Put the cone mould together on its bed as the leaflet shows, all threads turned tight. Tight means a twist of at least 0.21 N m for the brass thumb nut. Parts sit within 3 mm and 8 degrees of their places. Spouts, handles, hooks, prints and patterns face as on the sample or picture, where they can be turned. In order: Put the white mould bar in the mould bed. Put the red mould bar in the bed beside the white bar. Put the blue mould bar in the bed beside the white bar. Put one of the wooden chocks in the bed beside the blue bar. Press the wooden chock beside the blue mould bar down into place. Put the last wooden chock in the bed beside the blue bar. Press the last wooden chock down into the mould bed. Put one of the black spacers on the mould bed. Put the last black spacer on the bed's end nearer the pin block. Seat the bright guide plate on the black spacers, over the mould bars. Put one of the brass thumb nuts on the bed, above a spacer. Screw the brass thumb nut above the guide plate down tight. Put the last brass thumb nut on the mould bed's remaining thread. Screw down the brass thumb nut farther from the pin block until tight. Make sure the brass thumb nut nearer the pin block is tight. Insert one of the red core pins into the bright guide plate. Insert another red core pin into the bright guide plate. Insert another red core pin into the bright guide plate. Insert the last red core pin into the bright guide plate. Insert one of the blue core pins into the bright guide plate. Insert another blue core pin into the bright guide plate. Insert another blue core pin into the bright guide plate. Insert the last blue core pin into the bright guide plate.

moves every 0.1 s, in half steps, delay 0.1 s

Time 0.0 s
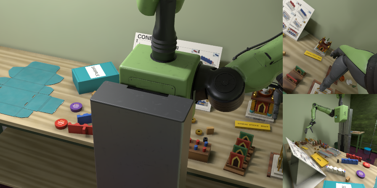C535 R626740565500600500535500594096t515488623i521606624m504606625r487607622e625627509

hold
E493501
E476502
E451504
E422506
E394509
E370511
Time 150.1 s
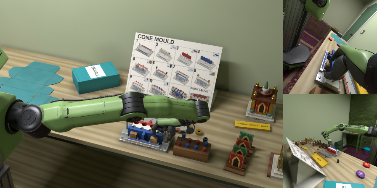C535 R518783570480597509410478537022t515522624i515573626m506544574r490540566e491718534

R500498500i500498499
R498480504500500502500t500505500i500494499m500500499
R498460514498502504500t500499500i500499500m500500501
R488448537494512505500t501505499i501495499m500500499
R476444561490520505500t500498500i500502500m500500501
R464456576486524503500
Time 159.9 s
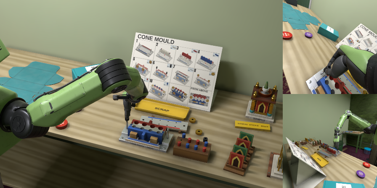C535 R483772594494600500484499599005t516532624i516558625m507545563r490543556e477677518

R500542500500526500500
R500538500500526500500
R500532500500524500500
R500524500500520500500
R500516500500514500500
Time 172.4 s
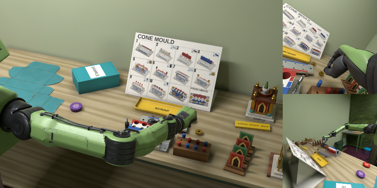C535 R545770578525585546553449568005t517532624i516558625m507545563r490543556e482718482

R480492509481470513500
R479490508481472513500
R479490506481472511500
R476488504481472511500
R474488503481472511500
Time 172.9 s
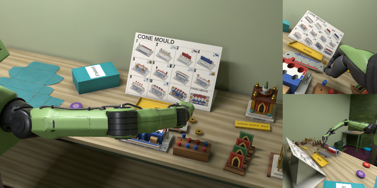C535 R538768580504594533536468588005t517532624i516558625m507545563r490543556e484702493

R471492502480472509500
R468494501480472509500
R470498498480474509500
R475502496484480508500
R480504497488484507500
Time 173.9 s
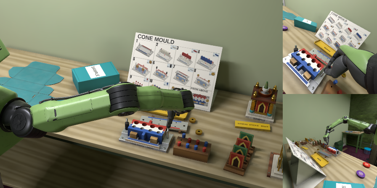C535 R527768579485599507508494600005t517532624i516558625m507545563r490543556e484692509

R500498500
hold
hold
R498502501499494496500
R496502501497488492500
R495502504497484491500
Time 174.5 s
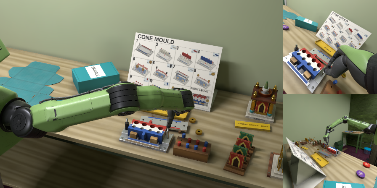C535 R527768578486599506505495600005t517532624i516558625m507545563r490543556e484692510

R495504504497484491500t500516495
R496506501497484491500
R496506501497488492500
R498508501
R498512501499502498500
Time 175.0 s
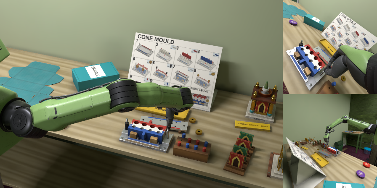C535 R526769579494600502492497600005t516532624i516558625m507545563r490543556e484691513

R500516500500506500500
R500520500500508500500
R500530500500512500500
R500540500500516500500
R500544500500520500500
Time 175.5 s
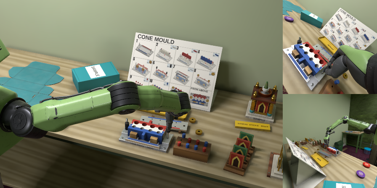C535 R526775579494600502499498600005t516532624i516558625m507545563r490543556e485692512

R500540500500520500500
R500530500500516500500
R500522500500512500500
R500512500500508500500
hold
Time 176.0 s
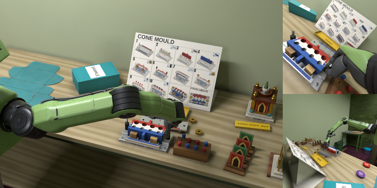C535 R526784579494600503514498599005t516532624i516558625m507545563r490543556e486695511

hold
Rt501512496i501489496
Rt500504499i500496499
Rt500499500i500501500
Rt500498500i500502500
Rt500497500i500503500
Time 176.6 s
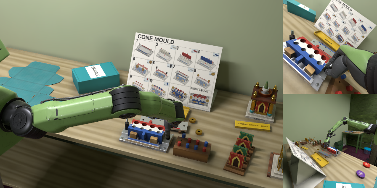C535 R526784579494600503515498599006t515531624i516559625m507545563r490543556e486696511

Rt500496500i500504500
Rt500495500i500507500m500501503r500498504
Rt500498500i499506500m500499504r500499505
Rm500498508r500499505
Rm500499508r500499505
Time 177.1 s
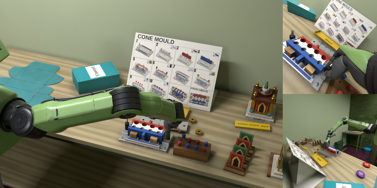C535 R526784579494600503515498599015t515526624i516567625m507545565r490542559e486696511

Rr500499505
Rm500500502r500499504
Rm500500502
hold
hold
R500480500503494501500t500491500i500509500
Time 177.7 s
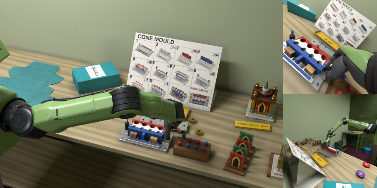C535 R526784579494600503515498599015t515526624i515568625m507543574r490540566e486696511

R502462499503490503500t500482500i500517500
R514452491505494507500t500479500i500520500
R527450482504504511500t500485500i500514500
R537460467504512516500
R537472457503518520500
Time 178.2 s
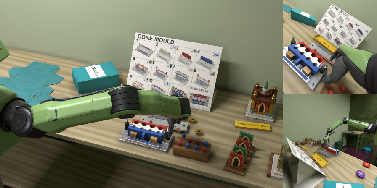C535 R529775577489599506512495599045t515506624i515588626m507543574r490540566e485695509

R533480456502520518500
R526484461504516516500
R519488470502512512500
R513492478501508508500
R507496489499504504500
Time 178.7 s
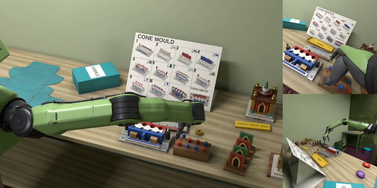C535 R537769567475596512528495596049t515503624i515590626m507543574r490540566e486699504

hold
hold
B500500501
B500500510
B500500528
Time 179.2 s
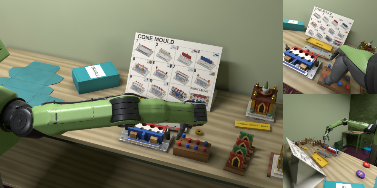C535 R538769566474596512529496595049t515503624i515590626m507543574r490540566e486699504

R499500504 B500500546
B500500557
R497498505 B500500559
B500500553
B500500539
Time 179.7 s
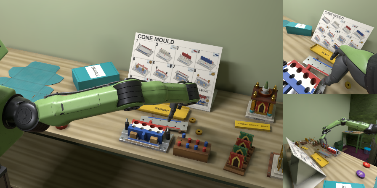C535 R527768598472596507511496599049t515503624i515590626m507543574r490540566e488699525

R502500498 B500500519
hold
R504500496
hold
R500500500
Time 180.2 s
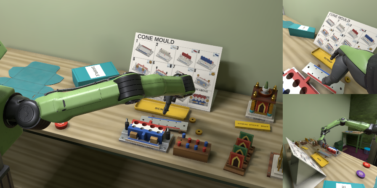C535 R524768606472596506506496600049t515503624i515590626m507543574r490540566e488699535

hold
hold
R498520500500502498500
R498542500498506496500
R498562500495508494500
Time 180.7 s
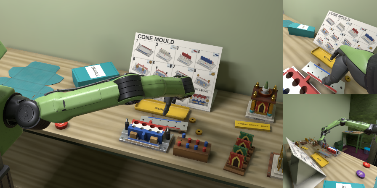C535 R524771606472596506507496600049t515503624i515590626m507543574r490540566e488699534

R496574500495512491500
R496572500497512490500
R496560500497512490500
R496546500495512492500
R498532502497510494500
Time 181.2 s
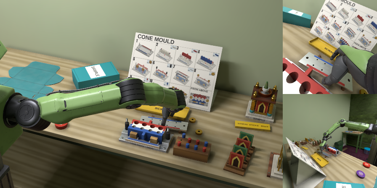C535 R523789606480598504518499598049t515503624i515590626m507543574r490540566e489704534

R500516502
R500504500500502498500
hold
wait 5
Rt500507500i500496500
hold
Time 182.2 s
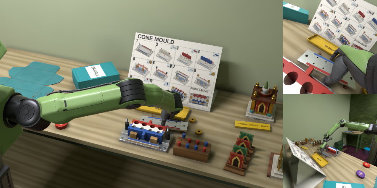C535 R523792606483598504521500598048t515504624i515590626m507543574r490540566e489704535

Ri500496500
Rt500505500i500496500
Rt500504500i500496500
Ri500496500
Rt500499500i500496500
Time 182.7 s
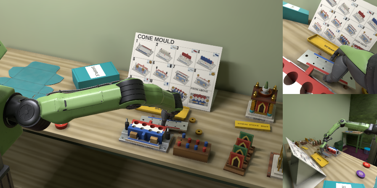C535 R523792606483598504521500598036t515512624i515583626m507543574r490540566e489704535

Ri500495500
Rt500500501i500500499
Rt501511499i501490499m500500498r500500499
Rt501523497i502480497m500500497r500500497
Rt502530493i503472494m500500497
Rt502528494m500500497r500500497
Rt502530493i503471493m500500497r500500497
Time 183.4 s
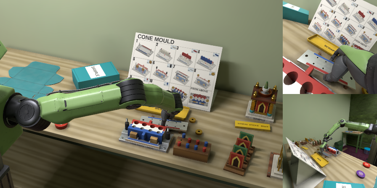C535 R523792606483598504521500598032t515515624i516579625m507543571r490540563e489704535

Rm500500497
Rm500500497r500500497
Rm500500497
R498498500m500500497r500501497
R498492500e500492500
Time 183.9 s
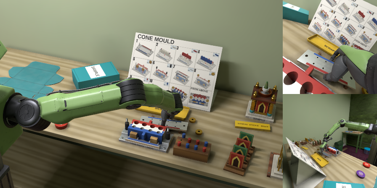C535 R523792606483598504521500598032t515515624i516579625m507544567r490541559e489704535

R498484500i503470493m500500497r500501498e500486500
R500476500500500500500e500478500
R500468500m500501498r500501499e500472500
R500460500e500462500
R498454500e500456500
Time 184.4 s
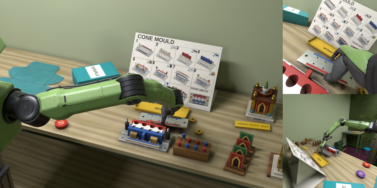C535 R523787606482598504521500598032t515515624i516579625m507544563r490542556e489700535

R498450500e500454500
R498444500e500454500
R500440500e500454500
R498448498e500454500
R498452498e500456500
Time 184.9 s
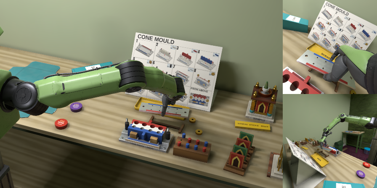C535 R523772606482598504521499598032t515515624i516579625m507544563r490543556e489687535

R498452498e500456500
R498450498e500456500
R498452498e500456500
R498452498e500456500
R498452498e500456500
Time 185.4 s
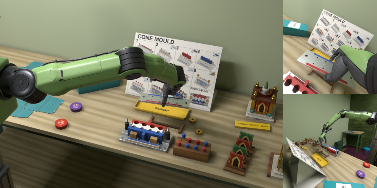C535 R523760606482598504521499598032t515515624i516579625m507544563r490543556e489675535

R498450498e500456500
R498450498e500456500
R498450498e500456500
R498454498e500456500
R498454498t503529493r500501499e500456500
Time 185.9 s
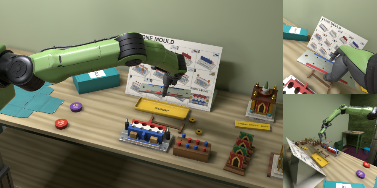C535 R523748606482598504521499598032t515515624i516579625m507544563r490543556e489662535

R498452498e500456500
R498450498e500456500
R498452498e500456500
R498450498e500456500
R498450498e500456500
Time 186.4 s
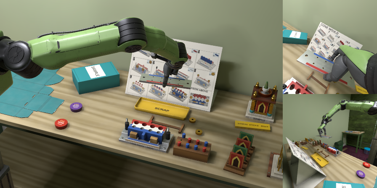C535 R523735606482598504521500598032t515515624i516579625m507544563r490543555e489650535

R498450498e500456500
R496450498e500456500
R498450498e500456500
R498454498e500456500
R498454498e500456500
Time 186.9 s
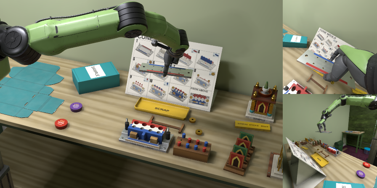C535 R523723606482598504521499598032t515515624i516579625m507544563r490543555e489637535

R496452498e500456500
R498450498e500456500
R498452498e500456500
R498460498e500458502
R498468498t504529493e500462502
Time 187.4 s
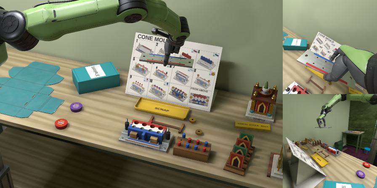C535 R523711606482598504521500598032t515515624i516579625m507544563r490543555e489625535

R498476500e500474500
R498484500e500486500
R500490502
R500494502
hold
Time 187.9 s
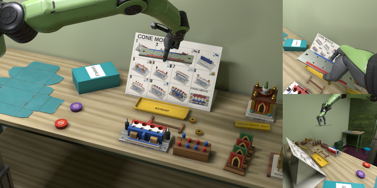C535 R523707606482598504521500598032t517515624i516579625m507544563r490543555e489618535

hold
R500506496504506500500
R499516492506514499500
R498526486510520501500
R498534482514526500500
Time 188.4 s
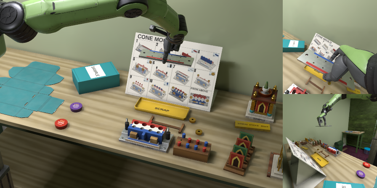C535 R523709605483598508528497596032t517515624i516579625m507544563r490543555e490620532

R498540480516530500500t501529493
R498540480516532500500
R496540480514532500500
R494536481514534498500
R494534481514534498500
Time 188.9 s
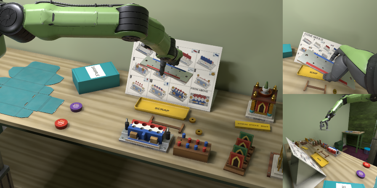C535 R523720600488596526554484583032t516515624i516579625m507544563r490543555e491631518

R492532479512534501500
R491530477510534501500
R492528479510536501500
R492528481510536501500
R490528481508534503500
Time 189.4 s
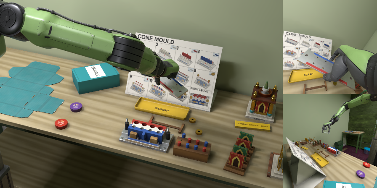C535 R521729594499592539578476558032t516515624i516579625m507544563r490543555e487648504

R492526481506534503500
R494524483506536503500
R492522485507536505500
R491522487505536506500
R493522489505536506500
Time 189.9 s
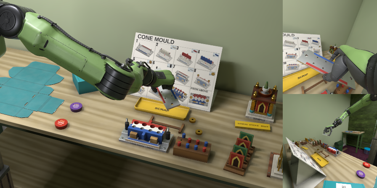C535 R520736590509590543593477527032t516515624i516579625m507544563r490543555e479666496

R491522491503534508500
R493522491503534508500
R495520491503536510500
R495520492501536510500
R495520492499534510500
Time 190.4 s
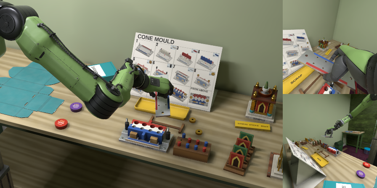C535 R519742587517589541599484494032t516515624i516579625m507544563r490543555e470684497

R493520495499534510500
R492518497501532512500
R492510499501520508500
hold
R500498500
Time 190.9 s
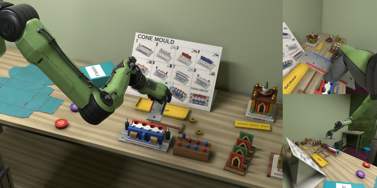C535 R517747586519591537595493469032t516515624i516579625m507544563r490543555e464695504

hold
R498500500500502500500
R498508498500514504500
R498514496499528510500
R496518498499534512500
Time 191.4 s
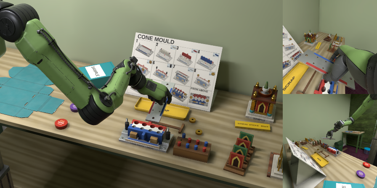C535 R517749585519591536593495462032t516515624i516579625m507544563r490543555e463697506

R494518501499534512500
R492516501499534512500
R492516501499534512500
R494516499499534512500
R494516499497534510500
